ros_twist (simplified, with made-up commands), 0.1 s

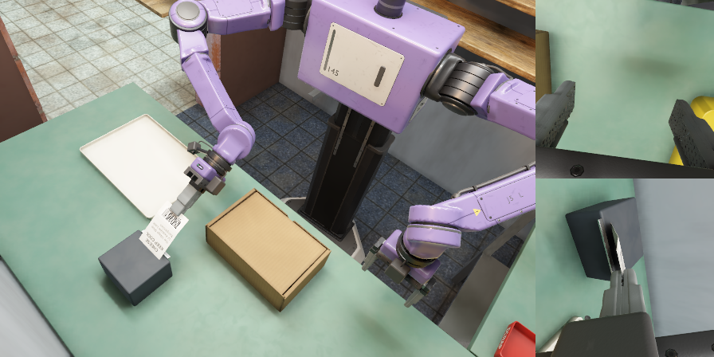R 632 -124 145, 86 -7 -50, 50 -4 86, 0. L 486 335 182, 0 0 -100, 11 99 0, 94. Base. Camera 943 289 886, -54 -33 -77, -62 78 10

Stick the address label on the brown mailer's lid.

right_twist: {linear: {x: -0.121, y: 0.113, z: 0.090}, angular: {x: 0.00, y: 0.00, z: 0.00}}
right_gripper: {position: 0.001}
left_twist: {linear: {x: 0.000, y: 0.000, z: 0.000}, angular: {x: 0.00, y: 0.00, z: 0.00}}
left_gripper: {position: 0.094}
cmd_vel: {linear: {x: 0.000, y: 0.000}, angular: {z: 0.00}}
